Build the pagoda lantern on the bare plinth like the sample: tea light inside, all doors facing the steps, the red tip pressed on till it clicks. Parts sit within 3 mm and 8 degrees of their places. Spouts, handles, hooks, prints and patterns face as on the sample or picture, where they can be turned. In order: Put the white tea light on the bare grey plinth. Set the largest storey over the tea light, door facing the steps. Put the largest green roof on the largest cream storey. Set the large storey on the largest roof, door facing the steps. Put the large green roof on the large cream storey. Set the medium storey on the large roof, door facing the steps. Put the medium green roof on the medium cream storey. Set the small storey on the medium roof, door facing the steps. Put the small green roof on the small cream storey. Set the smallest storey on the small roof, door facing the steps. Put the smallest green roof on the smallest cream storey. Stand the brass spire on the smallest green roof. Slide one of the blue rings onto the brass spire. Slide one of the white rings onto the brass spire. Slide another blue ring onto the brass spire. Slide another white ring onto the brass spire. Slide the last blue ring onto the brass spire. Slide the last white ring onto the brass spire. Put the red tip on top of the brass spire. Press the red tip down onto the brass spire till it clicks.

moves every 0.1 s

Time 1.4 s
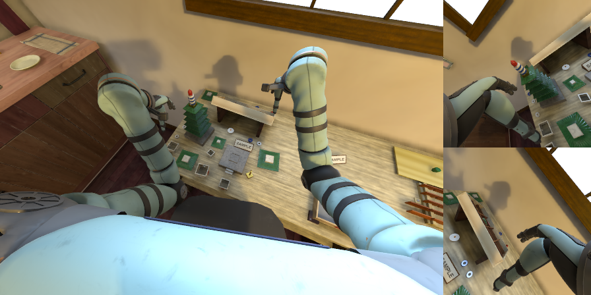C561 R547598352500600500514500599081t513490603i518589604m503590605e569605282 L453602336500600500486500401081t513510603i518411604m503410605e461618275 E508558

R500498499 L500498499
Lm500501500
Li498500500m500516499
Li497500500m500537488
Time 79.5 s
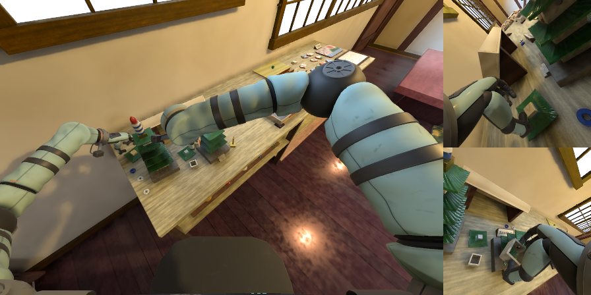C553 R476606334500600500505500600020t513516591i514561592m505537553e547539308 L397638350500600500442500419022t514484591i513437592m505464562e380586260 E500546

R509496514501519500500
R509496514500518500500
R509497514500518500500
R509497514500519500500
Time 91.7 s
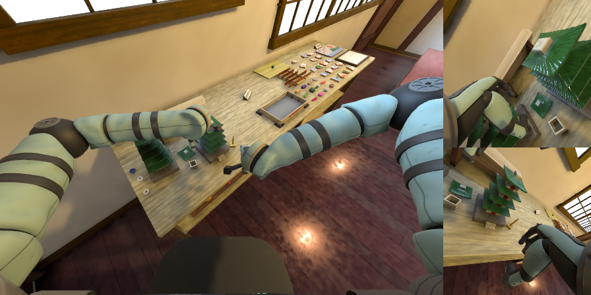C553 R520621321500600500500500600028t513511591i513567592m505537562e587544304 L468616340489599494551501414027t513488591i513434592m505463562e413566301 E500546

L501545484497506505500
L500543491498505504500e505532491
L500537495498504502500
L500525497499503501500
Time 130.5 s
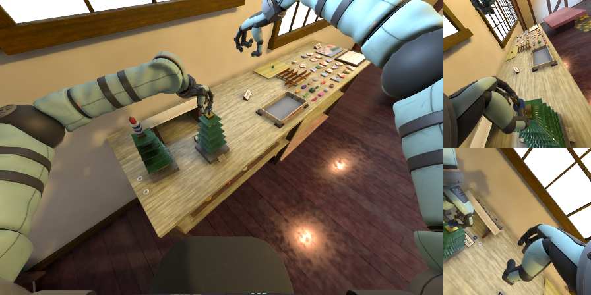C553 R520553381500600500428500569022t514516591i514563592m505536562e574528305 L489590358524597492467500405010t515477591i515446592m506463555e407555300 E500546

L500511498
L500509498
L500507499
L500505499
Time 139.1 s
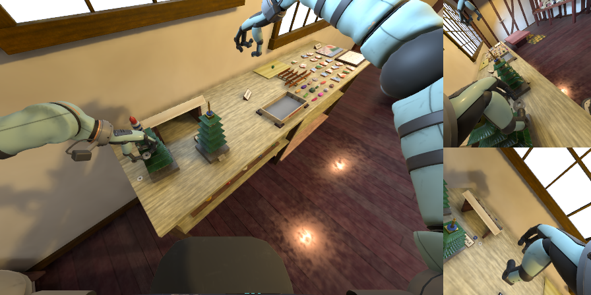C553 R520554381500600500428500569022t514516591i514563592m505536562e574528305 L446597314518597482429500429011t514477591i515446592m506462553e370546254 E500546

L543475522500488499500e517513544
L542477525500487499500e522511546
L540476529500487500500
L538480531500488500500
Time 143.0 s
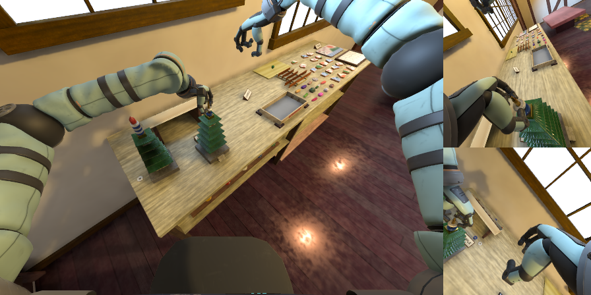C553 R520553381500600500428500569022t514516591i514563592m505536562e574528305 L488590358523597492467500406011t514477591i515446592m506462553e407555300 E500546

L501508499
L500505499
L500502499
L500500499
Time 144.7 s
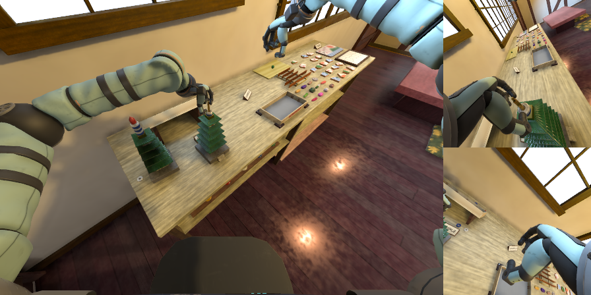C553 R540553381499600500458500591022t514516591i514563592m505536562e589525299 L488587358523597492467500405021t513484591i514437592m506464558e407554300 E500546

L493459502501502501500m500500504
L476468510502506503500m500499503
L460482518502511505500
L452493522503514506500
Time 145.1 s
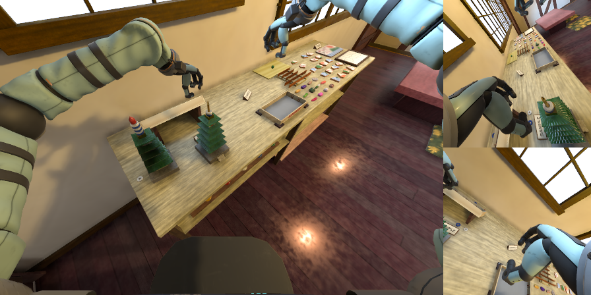C553 R540553381500600500458500591022t514516591i514563592m505536562e589525299 L476576364517598492456500410021t514484590i514437592m506463562e404548298 E500546

R499498499 L451500523504514507500
L451502522504515508500m500500501
L452502521505515507500
L453503521505515507500
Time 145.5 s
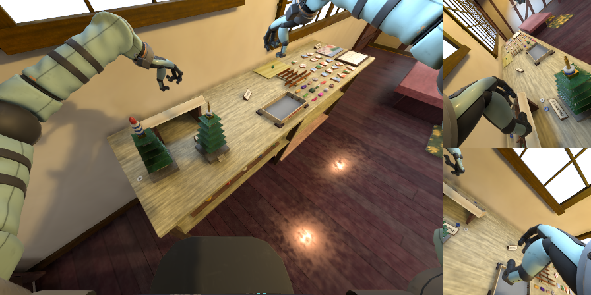C553 R540553381500600500458500591022t514516591i514563592m505536562e589525299 L454577374506600496437500422021t514484590i514437592m506463562e401550296 E500546

L457503519505513506500
L466502515504509504500
L476501510502504503500
L489499504501501502500
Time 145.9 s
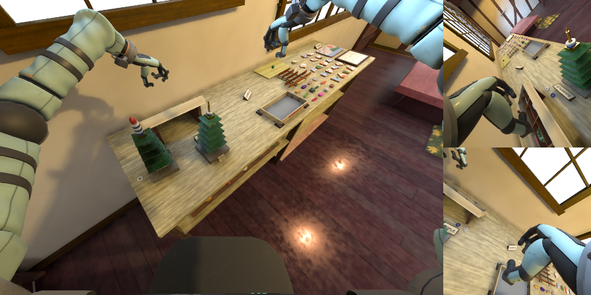C553 R540553381500600500458500591022t514516591i514563592m505536562e590525299 L440579380501600499429500430021t514484590i514437592m506463563e403551297 E500546

L498498500
hold
hold
hold
hold
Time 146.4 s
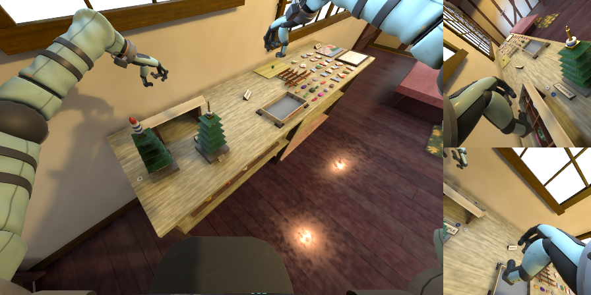C553 R540553381500600500458500591022t514516591i514563592m505536562e589525299 L440578381500600500429500430021t514484590i514437592m506463563e403551297 E500546

B501498503
B503493510
B505486520
B508480530
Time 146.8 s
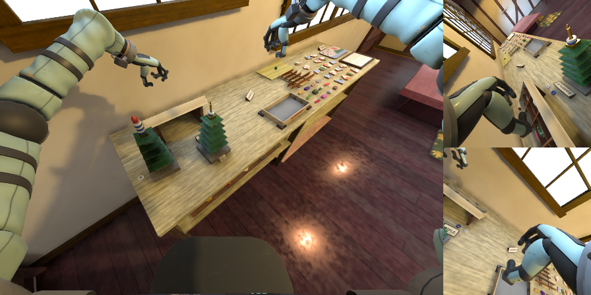C553 R541553381500600500458500591022t514516591i514563592m505536562e591525299 L441579381500600500429500430021t514484590i514437592m506463563e404551298 E500546

B510474539
B513469547
B515464555
B518459562
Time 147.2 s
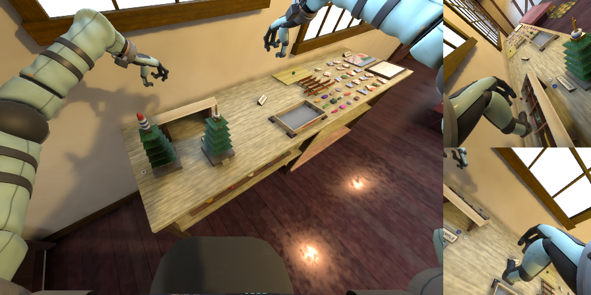C553 R540553381500600500458500591022t514516591i514563592m505536562e590525299 L440578381500600500429500430021t514484590i514437592m506463563e404551298 E500546

B519456567
B521453572
B522451576
B523449578
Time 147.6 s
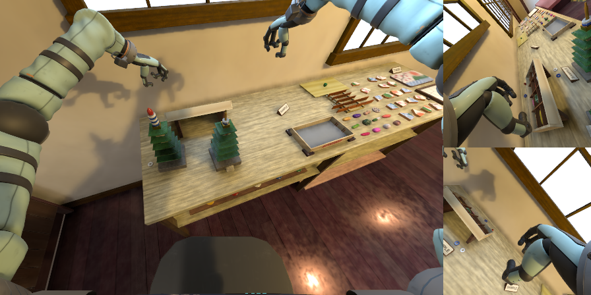C553 R540553381500600500458500591022t514516591i514563592m505536562e590525303 L440578381500600500429500430021t514484590i514437592m506463563e404551296 E500546

B523448579
B523448580
B523449579
B523450576
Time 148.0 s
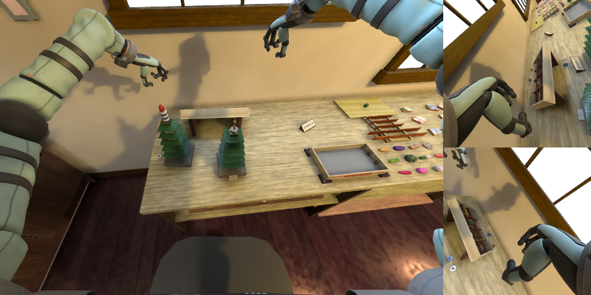C553 R540553381500600500458500591022t514516591i514563592m505536562e589525299 L440578381500600500429500430021t514484590i514437592m506463563e403551298 E500546

B521453572
B519456568
B518459562
B516463555
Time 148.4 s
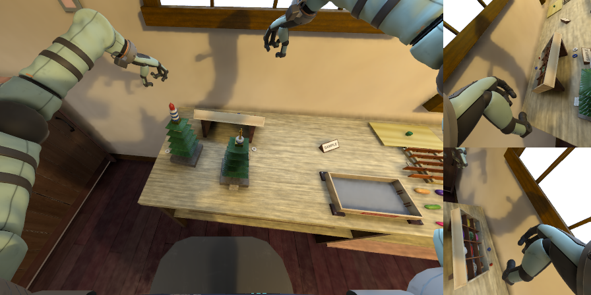C553 R540553381500600500458500591022t514516591i514563592m505536562e589525299 L440578381500600500429500430021t514484590i514437592m506463563e403551297 E500546

B513469548
B511474540
B508480531
B505486521
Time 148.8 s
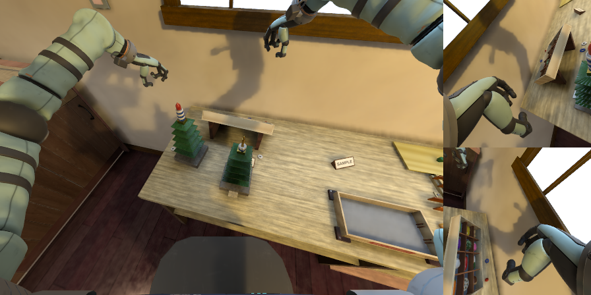C553 R540553381500600500458500591022t514516591i514563592m505536562e589525298 L440578380500600500429500430021t514484590i514437592m506463563e402551297 E500546

B503492512
B504497504
B510498500
B516496499
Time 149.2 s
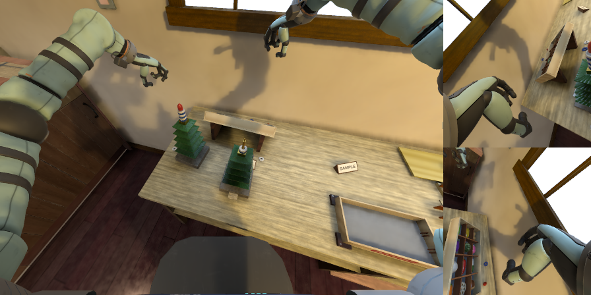C553 R540553381500600501458499591022t514516591i514563592m505536562e590525300 L440578381500600500429500430021t514484590i514437592m506463563e403551299 E500546

B514496500
hold
hold
hold
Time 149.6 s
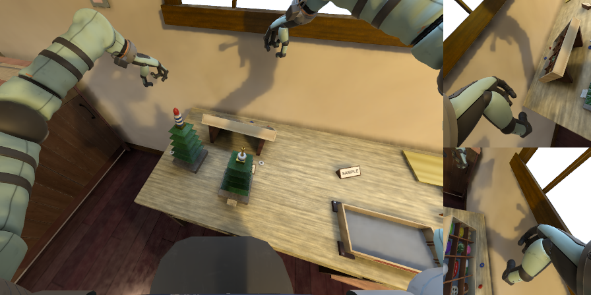C554 R540555381500600499458501591022t514516591i514563592m505536562e589524296 L440579380500600499429499430021t514484590i514437592m506463563e402551294 E500546

hold
hold
hold
hold
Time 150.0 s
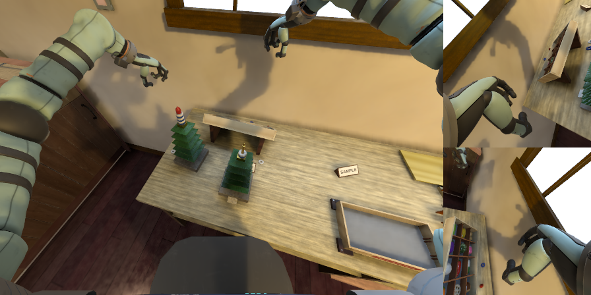C553 R540553381500600500458500591022t514516591i514563592m505536562e589525300 L440578381500600500429500430021t514484590i514437592m506463563e404551299 E500546

hold
hold
hold
R500500498 L500499498
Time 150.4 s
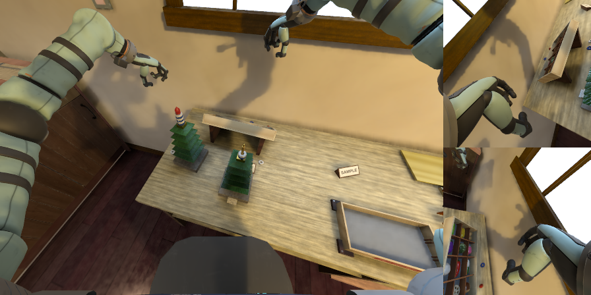C553 R540553381500600500458500591022t514516591i514563592m505536562e590525299 L440578381500600500429500430021t514484590i514437592m506463563e403551297 E500546

R500506500e497513506 L501506500e504510504
R500513501499500500500e499523508 L501513500e502519505
R500520501e501529509 L500519500499500500500e500526506
R500523500e504532509 L500522500e499529506
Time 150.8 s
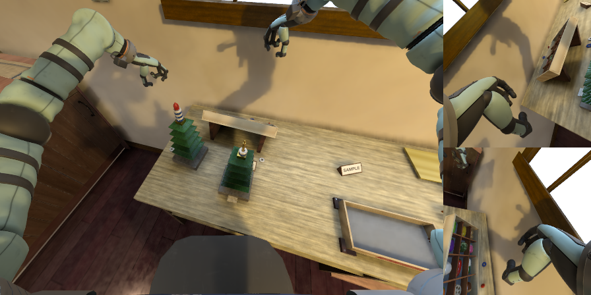C554 R540555379500600499458501591022t514516591i514563592m505536562e590528299 L440580379500600499429499430021t514484590i514437592m506463563e403554296 E500546

R501524499e505532508 L500524499e497529506
R500519499e503528508 L500520499e497526506
R500518498e502527508 L500518498500500500500e497525506
R501518498e503526508 L500517498e497525506
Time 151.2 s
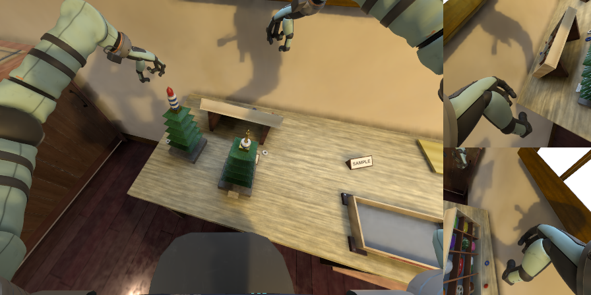C557 R540555374500600499458501591022t514516591i514563592m505536562e593530296 L440580373500600499429499430021t514484590i514437592m506463563e400555292 E500546

R501517499e502525508 L501517499e497524507
R500518499499500500500e502526509 L501518499e497525507
R500518499e502527509 L500518499e496525506
R500518498e503527508 L500518498e496525506
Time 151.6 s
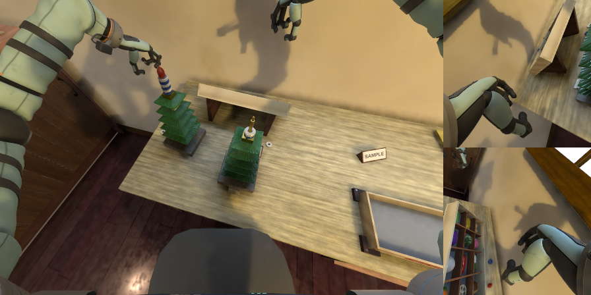C560 R541553368500600499458501591022t514516591i514563592m505536562e596531293 L441578368500600499429499430021t514484590i514437592m506463563e397556288 E500546

R500516498e503525508 L500516498e496523507
R501516498e503525508 L500517498e496524507
R500518498e503527509 L500517498e496524507
R500516498e503526509 L501516499e496523507
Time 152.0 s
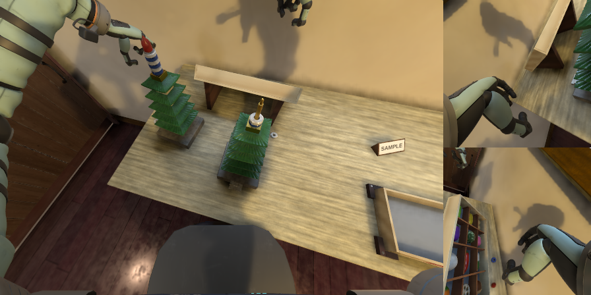C563 R541549361500600499458501591022t514516591i514563592m505536562e598529288 L441574360500600499429499430021t514484590i514437592m506463563e394553282 E500546

R500516498e503526509 L500516498e496524507
R500514497501500500500e503525509 L500514498e495523507
R500507497e502523509 L500507498501500500500e495519508
R500500496501500500500e499515507 L500500497e498511506
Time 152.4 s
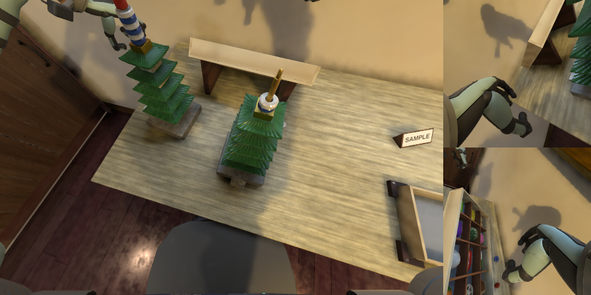C567 R541541352500600500458500591022t514516591i514563592m505536562e600525283 L441566352500600499429499430021t514484590i514437592m506463563e391548276 E500546

R501496497 L501496497
L501495497
R500500497
hold
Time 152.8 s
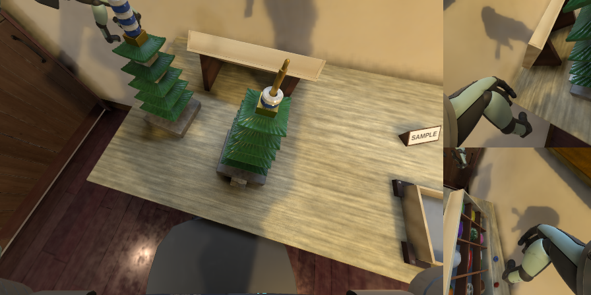C568 R541538351500600501458499591022t514516591i514563592m505536562e600524283 L441563350500600500429500430021t514484590i514437592m506463563e390547276 E500546

hold
R501511507499500502500
R502521513498500505500 L500499498
R503531521496500509500
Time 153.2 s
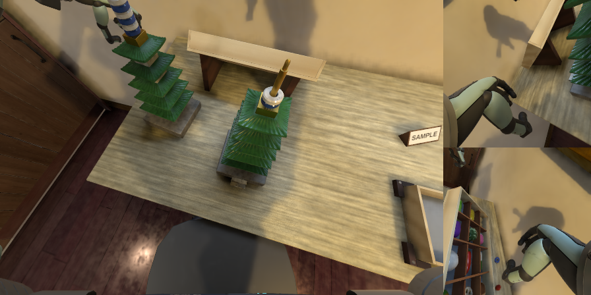C568 R541544354496600498458500591022t514516591i514563592m505536562e600528284 L441564350500600500429500430021t514484590i514437592m506463563e391547276 E500546

R504539528494500513500
R504545531493500516500
R504546531493501516500
R504544527494501515500
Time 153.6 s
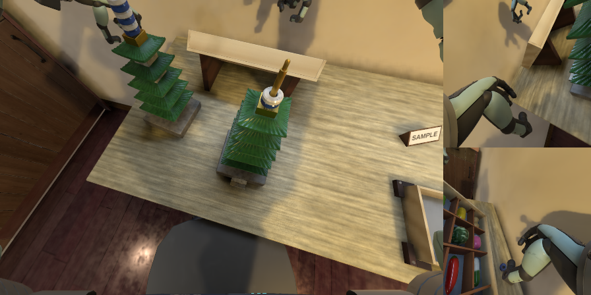C568 R542562367475596487458501591022t514516591i514563592m505536562e595541288 L441564350500600499429500430021t514484590i514437592m506463563e390547276 E500546

R503539522495501512500
R502528513497501508500
R500517505
R500508501
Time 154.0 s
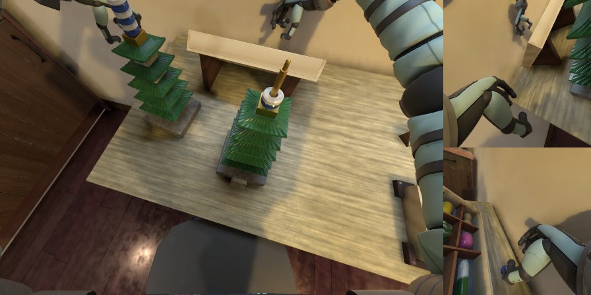C568 R542575373463591482459501591022t514516591i514563592m505536562e590549291 L441564350500600500429500430021t514484590i514437592m506463563e390547276 E500546

hold
hold
hold
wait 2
R499498497
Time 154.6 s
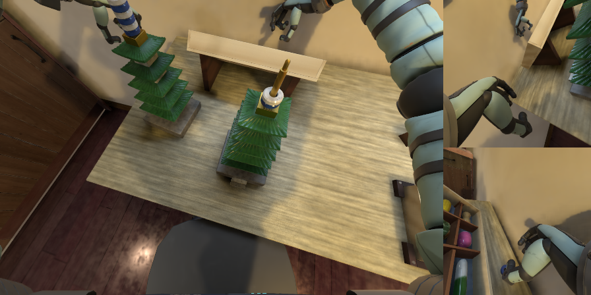C568 R542576374463591483459500591022t514516591i514563592m505536562e589549291 L441564350500600499429500430021t514484590i514437592m506463563e390547276 E500546

hold
hold
hold
R501508499
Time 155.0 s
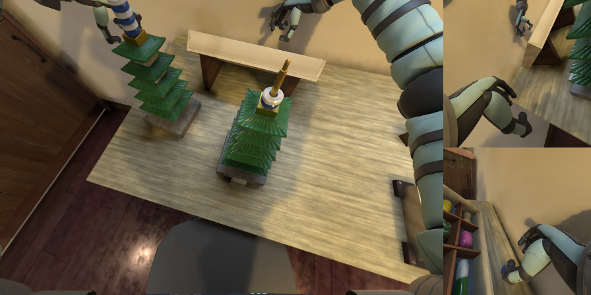C568 R542576374463591483459500591022t514516591i514563592m505536562e590549291 L441564350500600499429500430021t514484590i514437592m506463563e390547276 E500546

R501518500
R501528500
R500534499
R501533499
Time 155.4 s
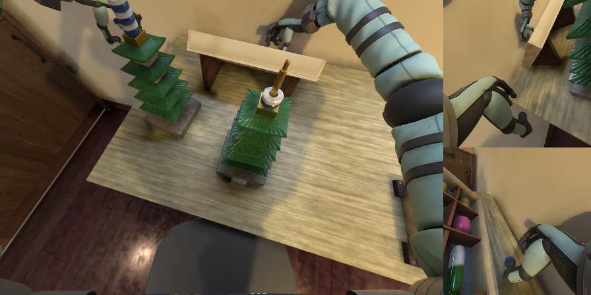C568 R542590374463591483459501591022t514516591i514563592m505536562e589555290 L441564350500600499429500430021t514484590i514437592m506463563e390547276 E500546

R501527498
R500518498
R500511498
R500504498
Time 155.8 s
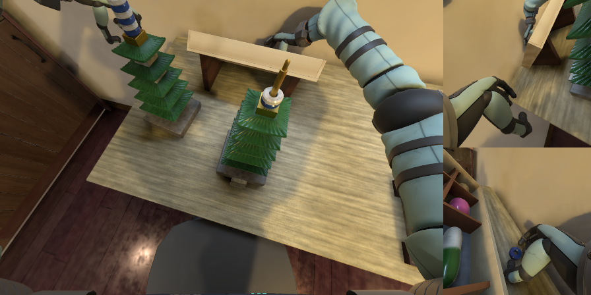C568 R542598374463591483459500591022t514516591i514563592m505536562e588560290 L441564350500600499429500430021t514484590i514437592m506463563e390547276 E500546

R500500498
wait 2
Rt500505500i500495500
R500499498
R500500498t500505500i500495500
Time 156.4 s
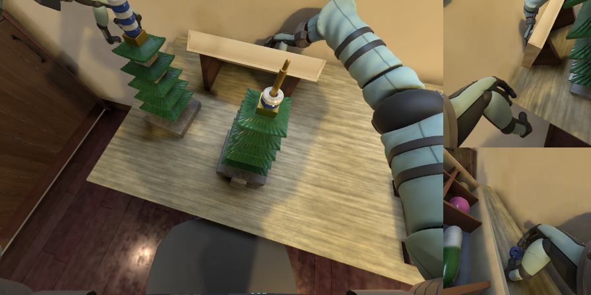C568 R542598374463591483459500591016t514519591i514559591m505536562e588560290 L441564350500600499429500430021t514484590i514437592m506463563e390547276 E500546

Ri500495500
Ri501495500
Rt500502500
Rt500503500
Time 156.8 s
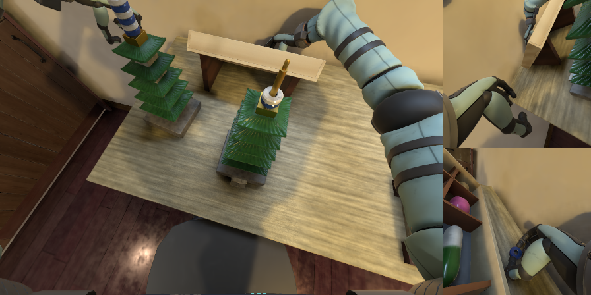C568 R542598374463591483459501591012t514521591i515555592m505536562e588561290 L441564350500600499429500430021t514484590i514437592m506463563e391547276 E500546

Rt500500499
R500498499t499502499i500497499m500500498
R500491498t500504498i501495497m500500497
R500481497t500504499i500496498
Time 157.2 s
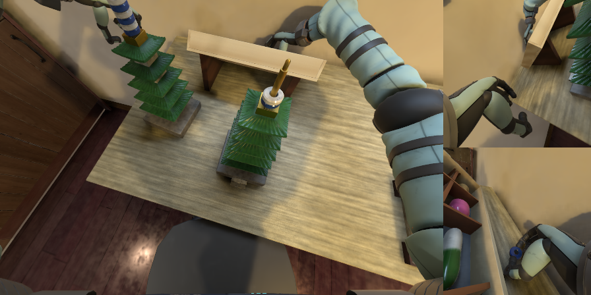C568 R542596374463591483459501591011t514522590i515554591m505536560e588560289 L441564350500600499429499430021t514484590i514437592m506463563e390547276 E500546

R499468495500499501500i500496499m500500497
R497458491500497501500t500501500m500500497e504480502
R495454484500495500500i501496499
R493453479500494500500t500501499m500500498
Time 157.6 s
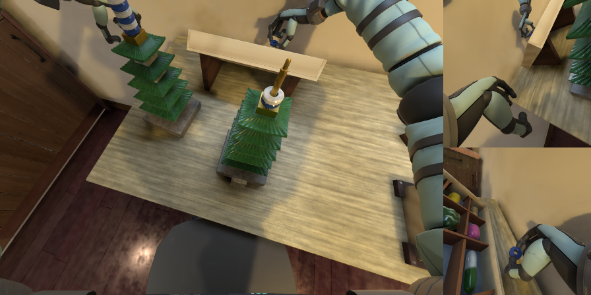C568 R540579369464591481454500589011t515522591i515554592m505537557e592552289 L441564350500600499429500430021t514484590i514437592m506463563e390547276 E500546

R491455474500493500500t500502499i501495498m500501498
R490458469500493500500t500503499
R489459466500493501500i501494498m500500498
R488461465499493501500t500504498i501494497m500500498
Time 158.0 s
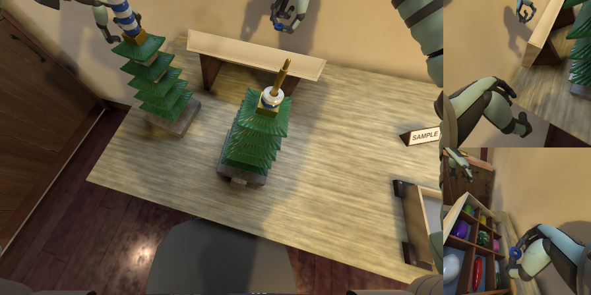C568 R536561356466591478446500584011t515522591i515554592m505537555e599545286 L441564350500600499429500430021t514484590i514437592m506463563e390547276 E500546

R487464463499493500500m500500498
R486467461499493500500
R485471458499493501500m500501499
R484475456500493501500
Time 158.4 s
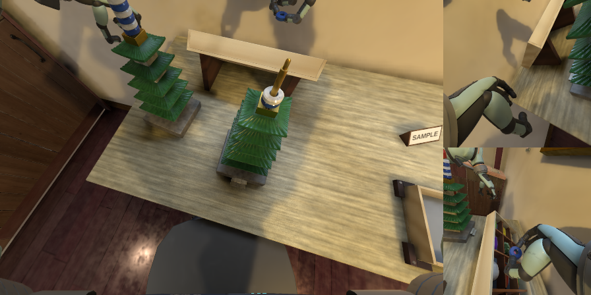C568 R531549341468591475439500579011t515523591i515554592m505538553e604538283 L441564350500600499429500430021t514484590i514437592m506463563e390547276 E500546

R484481454500493500500i501494498
R484487452499493500500
R483492452499494501500
R484498455499494501500
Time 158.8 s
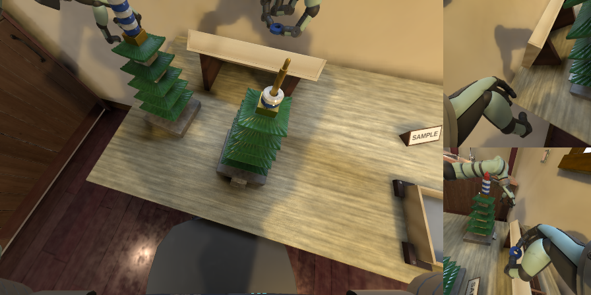C568 R523544319471591472431500572011t515523591i515554592m505538553e608535279 L441564350500600499429500430021t514484590i514437592m506463563e390547276 E500546

R488505466
R492509478499498500500
R496506489t499503499
Rt499501499i500496498
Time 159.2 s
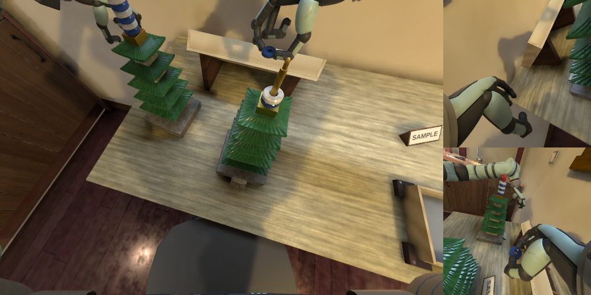C568 R520547311472591471429500570011t515523591i515554592m505538553e610536277 L441564350500600499429500430021t514484590i514437592m506463563e391547276 E500546

R500499499t499500499m500499502
Rm500499503
R500498498e499497500 L500497499
R500491498501500500500e500490497 L500489498501500500500e503492500
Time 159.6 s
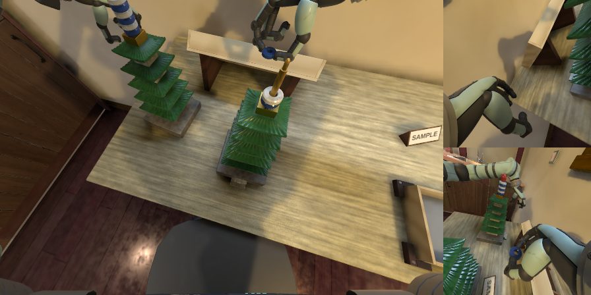C568 R520547311472591470429501570011t514522590i515554592m505537555e610535277 L441564350500600499429500430021t514484590i514437592m506463563e391547276 E500546

R501480497t500502500m500500501e498482494 L500479497e504481497
R501474496501500500500e497476493 L500473496501500500500e507475496
R500474497e496475493 L501474497e509475497
R500479499e495479495 L501480499e511479498
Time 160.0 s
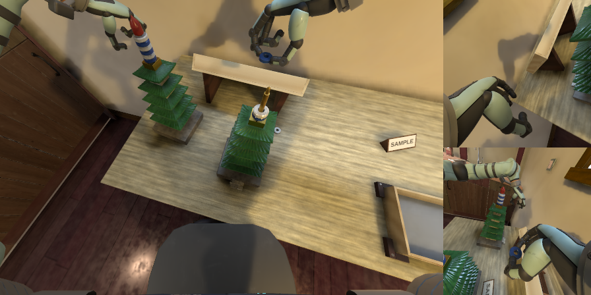C564 R520548317471592472429499570011t515522591i515554592m505537556e610537281 L441565357500600501429501430021t514484590i514437592m506463563e392549281 E500546

R500488502499500500500e496484495 L500489502e511483498
R500497503e496492498 L500498502499500500500
R500501502 L500502500
hold
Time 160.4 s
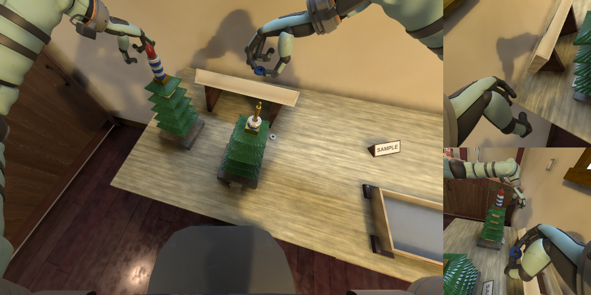C562 R520554322472591471429500570011t515522591i515554592m505537556e609539283 L441571361500600499429500430021t514484590i514437592m506463563e395551284 E500546

R501498500500500500500 L500497500
hold
R500497497
R499494491 L501503493
